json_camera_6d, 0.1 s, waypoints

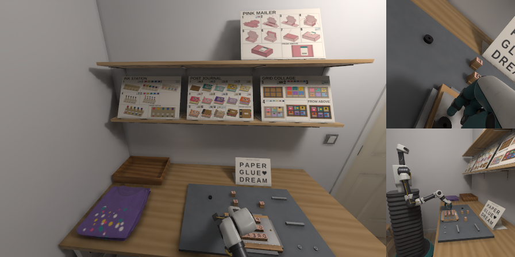R 193 487 651, 1 93 37, 15 -37 92, 19, tips 15 23 124, 15 70 126, 7 44 71, -10 41 63, -22 39 57. Base. Camera 757, 0 -93 -37
{"arm": {"position": [0.193, 0.487, 0.651], "rotation": [-0.988, -0.044, 0.146, 0.152, -0.372, 0.916], "gripper": 0.019, "thumb": [0.015, 0.023, 0.124], "index": [0.015, 0.070, 0.126], "middle": [0.007, 0.044, 0.071], "ring": [-0.010, 0.041, 0.063], "little": [-0.022, 0.039, 0.057]}, "base": [0.000, 0.000, 0.000]}

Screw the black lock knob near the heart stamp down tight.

{"arm": {"position": [0.192, 0.487, 0.651], "rotation": [-0.880, 0.178, -0.441, -0.475, -0.331, 0.815], "gripper": 0.019, "thumb": [0.015, 0.024, 0.124], "index": [0.015, 0.071, 0.125], "middle": [0.006, 0.044, 0.073], "ring": [-0.010, 0.041, 0.065], "little": [-0.021, 0.039, 0.060]}, "base": [0.000, 0.000, 0.000]}
